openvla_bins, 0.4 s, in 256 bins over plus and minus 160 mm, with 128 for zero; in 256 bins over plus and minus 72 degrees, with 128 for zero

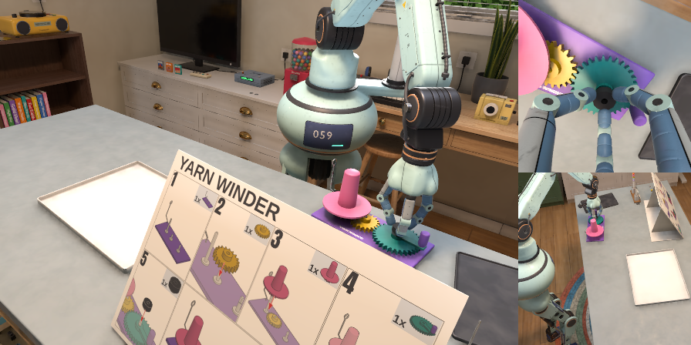R 294 107 796, -4 88 47, 67 37 -65, 24, tips 0 -21 146, 18 9 146, -17 10 146. Base. Camera 515, 4 -88 -47

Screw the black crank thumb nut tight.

128 128 128 125 207 170 17 128 128 128 128 128 128 128 128 128 128 128 128
